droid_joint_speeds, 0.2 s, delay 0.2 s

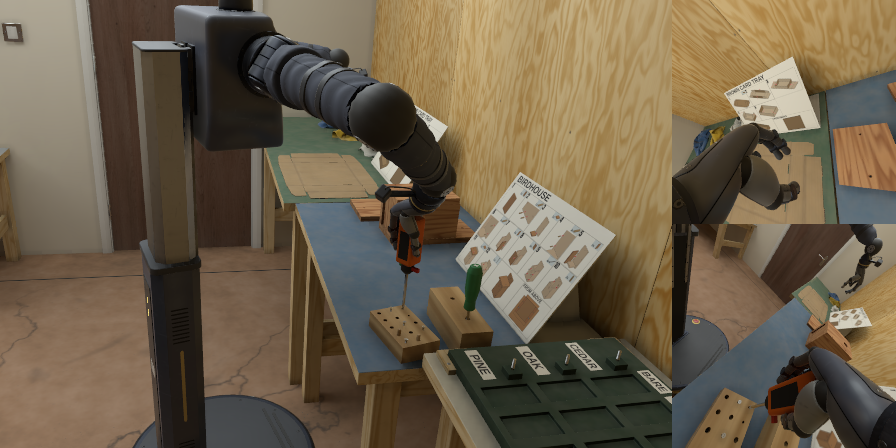R joints 56 90 -91 122 109 -37 -73, 322 -302 194, 7 0 -100, 15 99 1, 33, tips -5 19 121, 22 63 123, 6 71 125, -11 78 122, -28 68 109. L joints 76 66 -84 89 60 -59 46, 600 434 286, -6 0 -100, -96 -27 6, 40, tips 15 -19 124, 24 -74 125, 7 -75 126, -10 -40 66, -22 -39 59. Torso joints 859. Base. Camera -340 -1243 723, 43 81 -39, 89 -44 6

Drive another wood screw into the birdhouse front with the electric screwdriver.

[0.11, 0.17, 0.17, 0.18, 0.04, -0.21, 0.14, 0.81, 0.000, 0.000, 0.000, 0.000, 0.000, 0.000, 0.000, 0.000, 0.000, 0.000, 0.000, 0.000, 0.000, 0.000, 0.000, 0.00, 0.01, 0.00, 0.01, 0.00, 0.00, 0.00, 0.59, 0.000, 0.000, 0.000, 0.000, 0.000, 0.000, 0.000, 0.000, 0.000, 0.000, 0.000, 0.000, 0.000, 0.000, 0.000, 0.001, 0.000, 0.000, 0.00]
